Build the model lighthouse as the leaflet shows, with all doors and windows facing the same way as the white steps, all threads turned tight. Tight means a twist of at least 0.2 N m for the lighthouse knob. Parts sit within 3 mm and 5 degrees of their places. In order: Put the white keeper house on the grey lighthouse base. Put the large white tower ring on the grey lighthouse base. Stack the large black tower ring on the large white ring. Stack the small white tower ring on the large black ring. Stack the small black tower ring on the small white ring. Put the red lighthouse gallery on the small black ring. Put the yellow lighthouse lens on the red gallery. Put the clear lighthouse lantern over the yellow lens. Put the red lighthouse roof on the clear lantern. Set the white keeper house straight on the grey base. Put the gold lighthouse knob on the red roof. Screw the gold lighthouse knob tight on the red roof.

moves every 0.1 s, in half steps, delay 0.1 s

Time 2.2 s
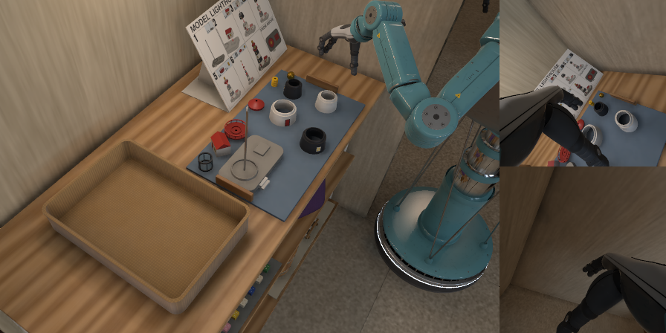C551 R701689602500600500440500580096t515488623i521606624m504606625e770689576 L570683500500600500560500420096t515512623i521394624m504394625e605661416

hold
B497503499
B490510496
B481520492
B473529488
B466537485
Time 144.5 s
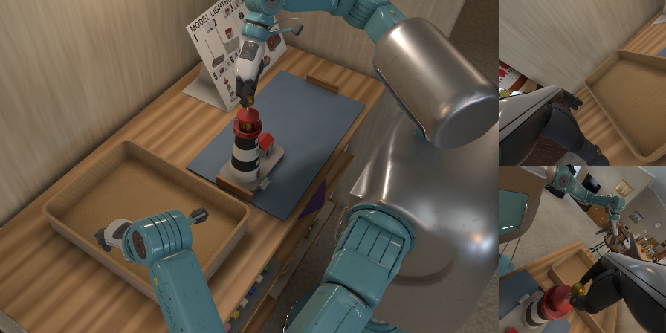C551 R506670442501600500462500407011t516529624i515566625m506544563e575636494 L455683343500600500585500447096t515512623i521394624m504394625e510665273

R498514500
R500514500
R502514500
R500510502
R500508500
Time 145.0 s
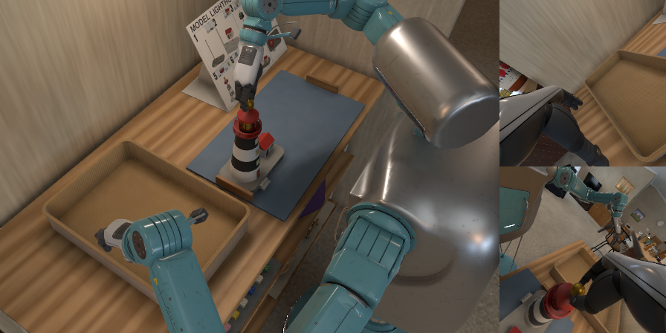C551 R506674442502600500462501407011t516529624i515566625m506544563e575638494 L455683343500600500585500447096t515512623i521394624m504394625e510665273

R500504500
hold
hold
R500500500500508500500
R500502500500524500500
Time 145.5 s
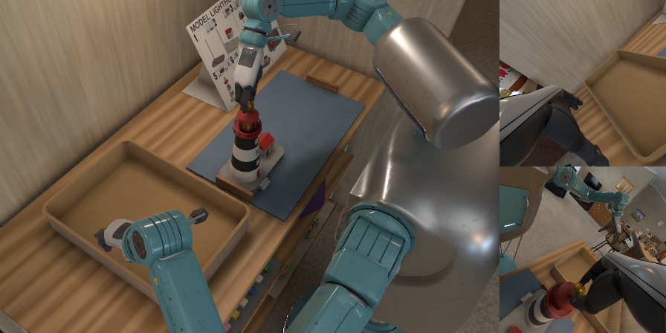C551 R506674442502600500460501408011t516529624i515566625m506544563e575638494 L455683343500600500585500447096t515512623i521394624m504394625e510665273

R500502500500536500500
R500502500500540500500
R500500500500540500500
R502502500500540500500
R502502500500532500500
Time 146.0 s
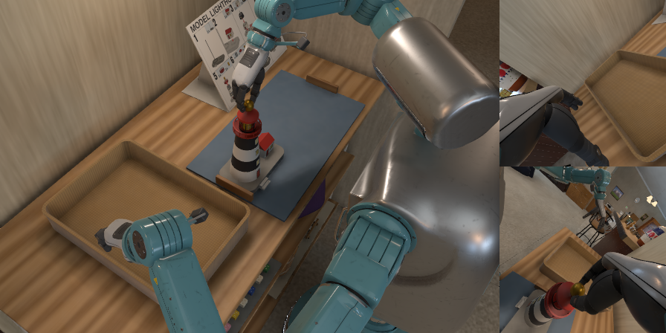C551 R506674443502600500432501427011t514529624i515566625m506544563e581634497 L455683343500600500585500447096t515512623i521394624m504394625e510665273

Rt504508498m500501499
hold
hold
Rt500504499i501497499m500499502
Rt499496500i500504500m500499503
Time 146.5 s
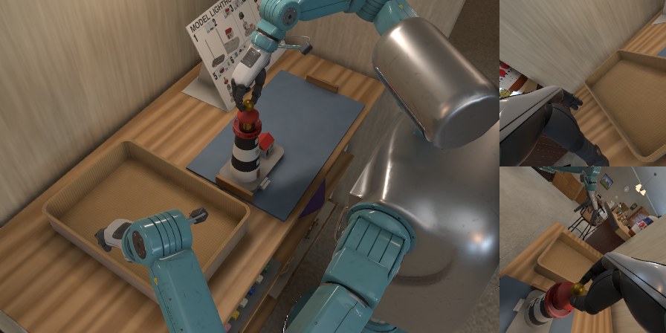C551 R506674443502600500427501432011t515529624i515566625m506545563e582633497 L455683343500600500585500447096t515512623i521394624m504394625e510665273

Rt497496500i502504500m500499503
Rt493498500i507502500m500500503
Rt487502500i512498500
Rt485507500i513493500m500500502
Rt490508500i510492500
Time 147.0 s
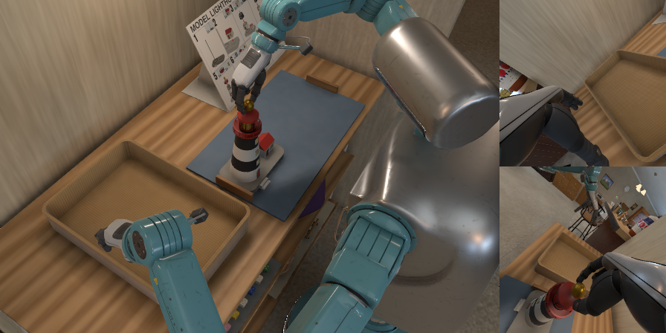C551 R506675442502600500427501432013t502528625i527567625m506544567e582633497 L455683343500600500585500447096t515512623i521394624m504394625e510665273

Rt498509500i503492500m500500502
Rt505510499i496491498
Rt508510499i493490497
Rt508505500i495493498
Rt508504500i496494498
